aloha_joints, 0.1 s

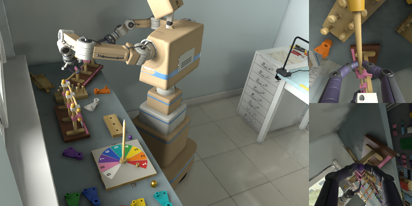R joints 83 12 -86 63 -32 12 -77, 564 60 125, 27 81 -53, -66 -24 -71, 14, tips 0 -15 146, 0 15 146. L joints 117 60 -115 86 -67 28 -40, 450 381 128, 14 -39 -91, 94 33 0, 4, tips 0 10 145, 0 -11 146. Torso joints 379. Base. Camera -779 1425 1051, 42 -70 -58, -82 -57 9
[2.046, 1.042, -2.012, 1.496, -1.174, 0.496, -0.706, 0.03, 0.000, 0.010, 0.145, 0.000, -0.011, 0.146, 1.448, 0.215, -1.504, 1.102, -0.564, 0.216, -1.340, 0.11, 0.000, -0.015, 0.146, 0.000, 0.015, 0.146, 0.379, 0.000, 0.000, 0.000]

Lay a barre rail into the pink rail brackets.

[2.063, 1.013, -2.047, 1.520, -1.128, 0.498, -0.649, 0.00, 0.000, -0.001, 0.140, 0.000, 0.006, 0.138, 1.447, 0.215, -1.504, 1.101, -0.564, 0.216, -1.340, 0.00, 0.000, -0.010, 0.144, 0.000, 0.007, 0.143, 0.379, 0.000, 0.000, 0.000]
